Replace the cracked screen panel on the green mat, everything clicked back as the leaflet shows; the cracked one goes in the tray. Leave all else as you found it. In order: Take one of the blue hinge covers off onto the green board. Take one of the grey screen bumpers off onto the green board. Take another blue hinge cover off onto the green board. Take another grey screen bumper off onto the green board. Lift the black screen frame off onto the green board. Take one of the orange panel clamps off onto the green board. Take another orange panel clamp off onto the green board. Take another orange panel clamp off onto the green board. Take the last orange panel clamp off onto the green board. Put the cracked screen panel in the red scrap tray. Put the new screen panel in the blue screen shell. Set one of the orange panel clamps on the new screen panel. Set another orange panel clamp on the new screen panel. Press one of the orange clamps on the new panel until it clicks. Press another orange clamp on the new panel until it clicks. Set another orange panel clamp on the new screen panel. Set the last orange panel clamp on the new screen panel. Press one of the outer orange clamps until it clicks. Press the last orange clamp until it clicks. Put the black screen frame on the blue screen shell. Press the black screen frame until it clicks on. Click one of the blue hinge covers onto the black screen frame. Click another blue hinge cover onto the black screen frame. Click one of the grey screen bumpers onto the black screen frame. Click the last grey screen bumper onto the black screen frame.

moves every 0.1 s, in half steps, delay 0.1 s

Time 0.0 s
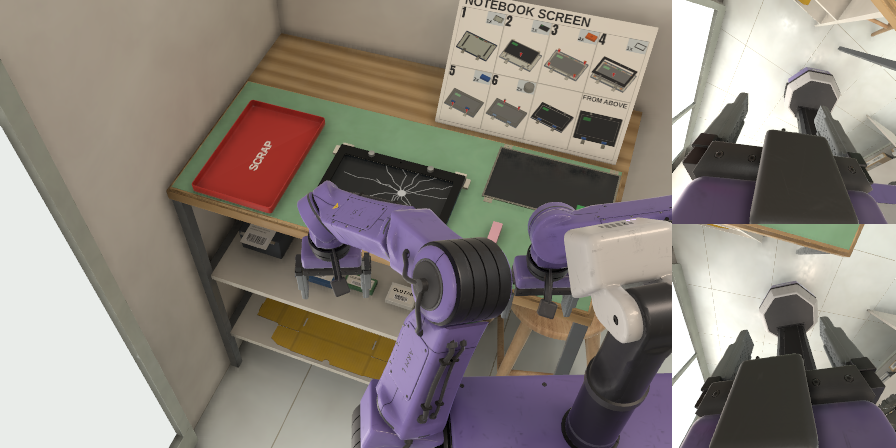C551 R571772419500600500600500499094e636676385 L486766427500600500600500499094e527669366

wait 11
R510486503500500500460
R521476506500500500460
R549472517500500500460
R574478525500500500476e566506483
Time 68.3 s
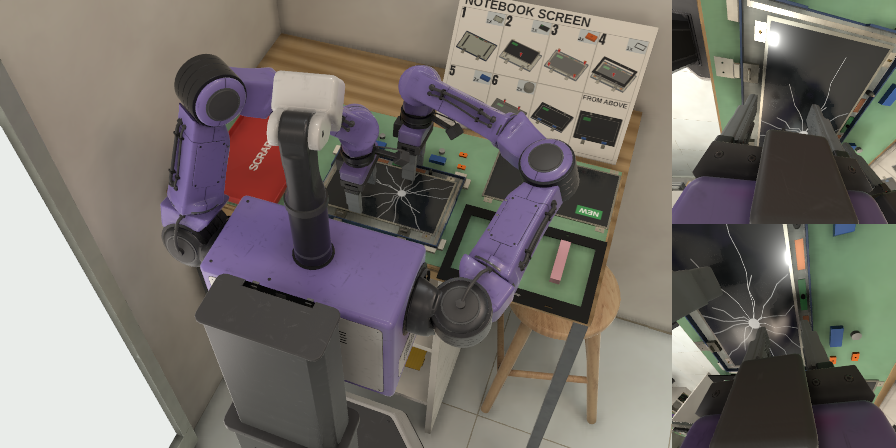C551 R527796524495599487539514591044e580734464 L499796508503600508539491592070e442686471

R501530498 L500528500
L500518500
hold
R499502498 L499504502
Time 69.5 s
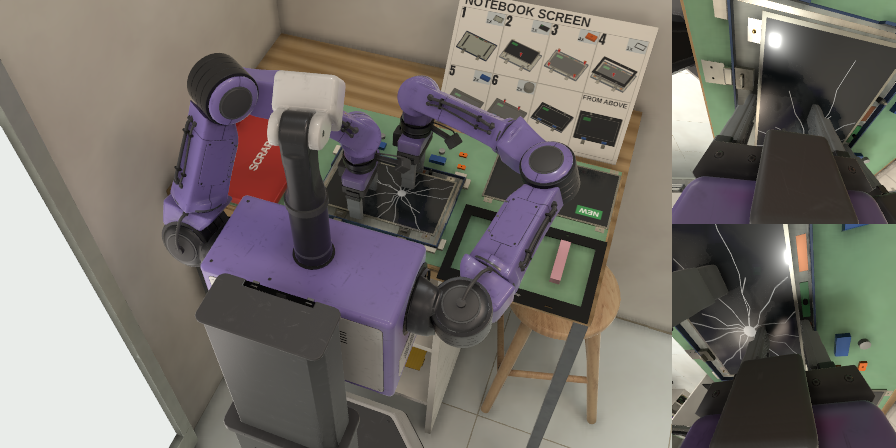C551 R527801523495599488539513591046e580735464 L499801508502600507539493592072e446688473

R498466480499528502500 L499464518501528496500
R496474478499540502500 L496472526501540496500e456498535
R495482475499548504500 L493480531501546496500e454504542
R491486476497550503500 L492486533501550496500e455508545
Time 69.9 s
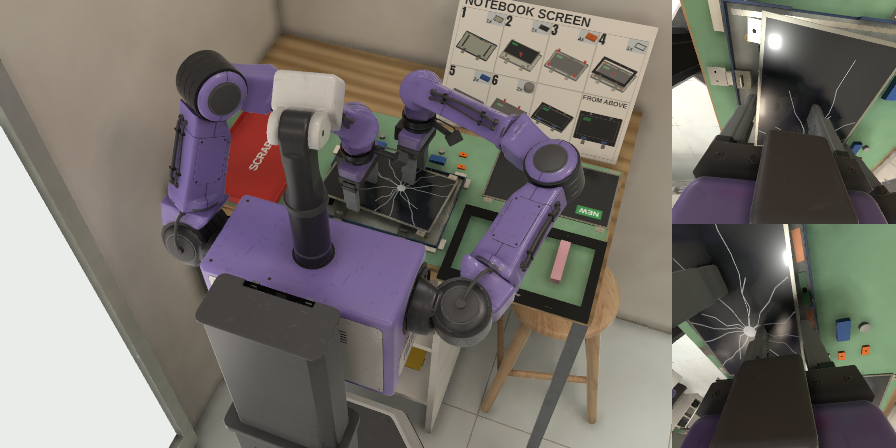C551 R527795522495599489550512586046e581732462 L499796510503600507550493586072e441687475

R487488475497552503500 L492488533501550496500e457510545
R485492474497552503500 L494490534501552496500
R482494476499552504500 L496492534501552496500
R480496475499554504500 L498492535501552496500
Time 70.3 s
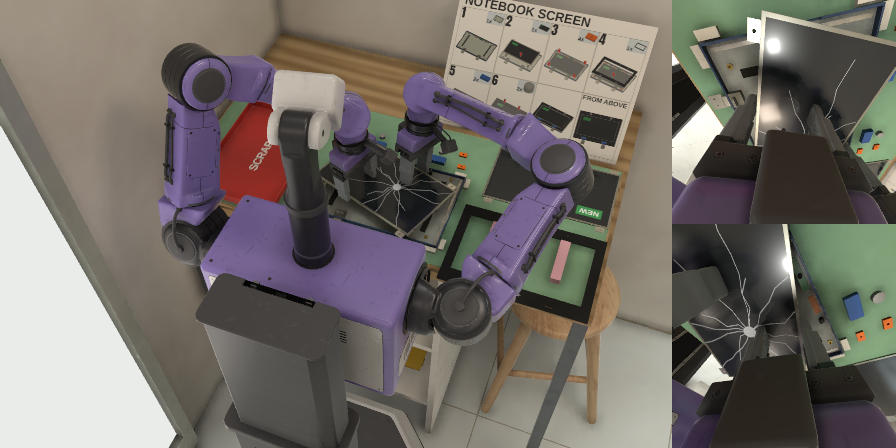C551 R527794518492599491571513569046e583728459 L496794515505600505572493569072e434688482

R478496477499554504500 L498494533501552496500
R474496475499554504500e505480483 L500496534501552496500
R472496477501552504500 L501496532501552496500
R471498479501552504500 L503496530501552496500
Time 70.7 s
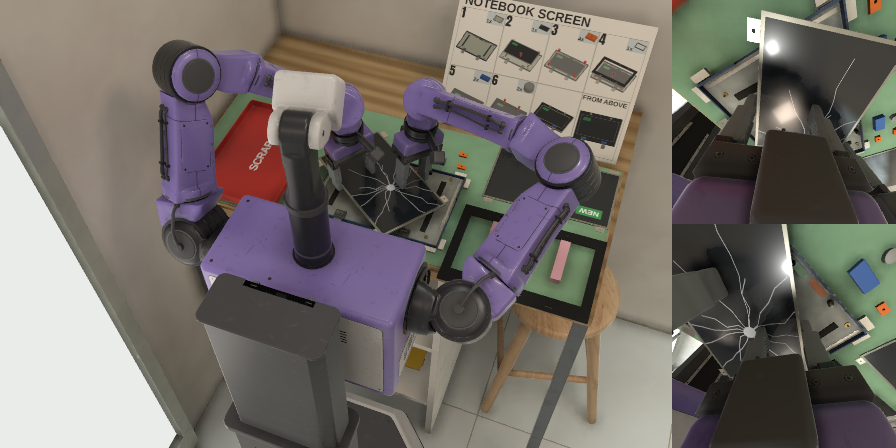C551 R525793515489599493588513545046e584724455 L494794520506600503589493546072e428691489

R468498480501552504500 L506496529501552496500e469528545
R466498481499552504500 L506496527501552496500
R464498483499554504500 L509498526499552496500
R463496484501554504500e485474493 L509498526499552496500
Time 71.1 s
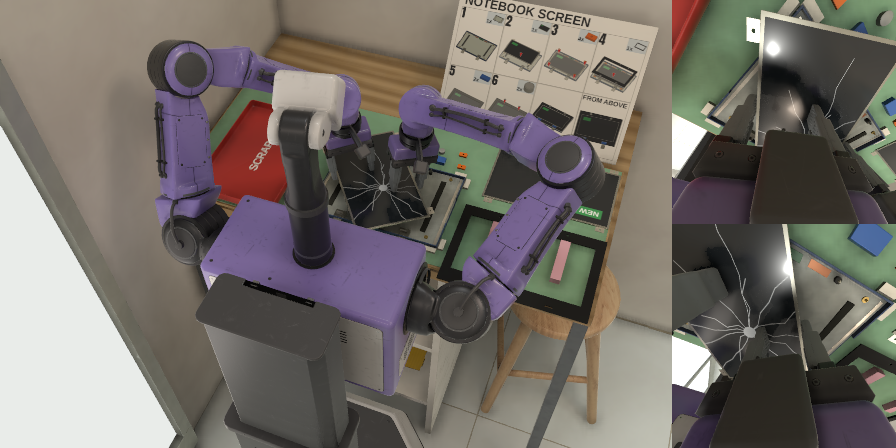C551 R522794511488599497597513519046e584720453 L494794525507600502598493518073e424695496

R460496486501554502500e483472493 L512498522499552496500
R460496488503552503500 L513496521499552496500
R459498490503552503500 L513496519499552498500
R458496493503552503500 L514498517497552497500
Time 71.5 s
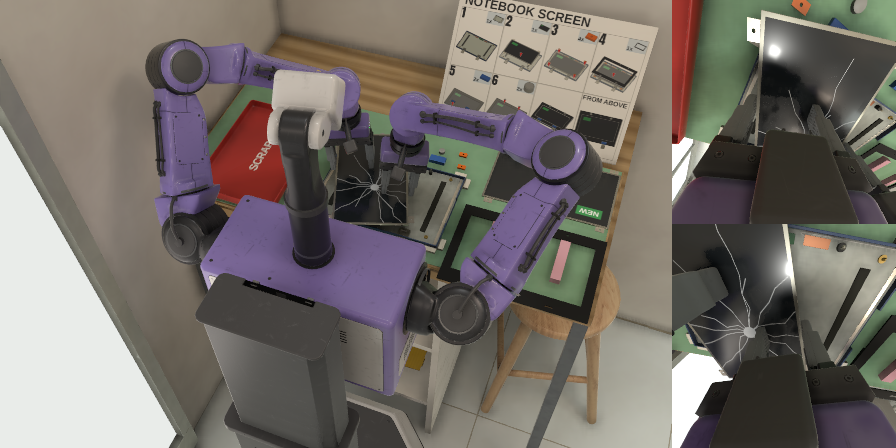C551 R517794509488599500599512490047e581715452 L494794530507600500599493490073e421700502

R460496494503550505500 L513500512497548497500
R469496499503536505500 L513498506497536497500
hold
R488496505503508503500 L508498494
